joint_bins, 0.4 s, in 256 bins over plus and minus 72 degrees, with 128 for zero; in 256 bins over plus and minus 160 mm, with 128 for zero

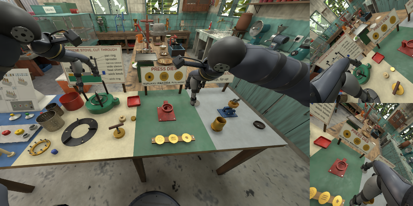R joints 101 41 -76 118 71 -96 73, 499 -121 293, 0 0 -100, 100 1 0, 96, tips 15 -9 124, 24 101 126, 6 103 125, -10 40 66, -21 39 60. L joints 93 66 -56 115 79 -98 44, 488 304 346, 0 0 -100, -100 0 0, 96, tips 15 12 123, 24 -105 124, 6 -106 125, -10 -40 66, -21 -39 60. Torso joints 630. Base. Camera 134 7 568, 73 5 -68, 7 -100 0

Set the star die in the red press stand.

110 141 114 147 105 144 133 172 128 143 129 128 122 129 128 120 128 128 129 127 128 129 126 129 128 128 127 128 127 127 255 128 128 128 128 128 128 128 128 128 128 128 128 128 128 128 125 128 128 128
